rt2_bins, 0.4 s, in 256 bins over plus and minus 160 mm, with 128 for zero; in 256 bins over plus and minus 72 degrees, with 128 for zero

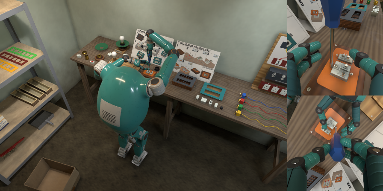R 495 61 1039, 1 1 -100, 74 67 1, 15, tips 0 -16 145, 12 17 146, -12 16 146. L 491 68 914, 37 -87 -33, -92 -39 -1, 49, tips 0 34 145, 12 -32 146, -12 -32 146. Base. Camera -874 -666 2171, 59 34 -73, 50 -87 0

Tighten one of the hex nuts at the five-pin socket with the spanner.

0 127 130 128 129 129 76 254 128 128 128 128 128 128 128 128 128 128 128 128 128 128 128 154 128 128 128 128 128 128 128 128 128 128 128 128
